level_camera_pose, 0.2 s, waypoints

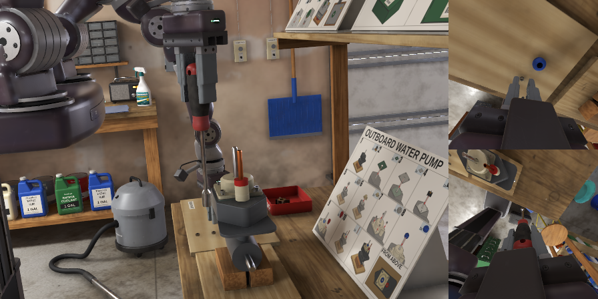R -47 101 805, -1 100 0, 68 1 -73, 32. L -57 476 1269, 1 100 0, 40 0 -92, 19. Base. Camera 533, -2 23 97, 100 7 0
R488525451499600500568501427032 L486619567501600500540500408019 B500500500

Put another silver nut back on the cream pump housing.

R488525451499600500568501427023 L486623568
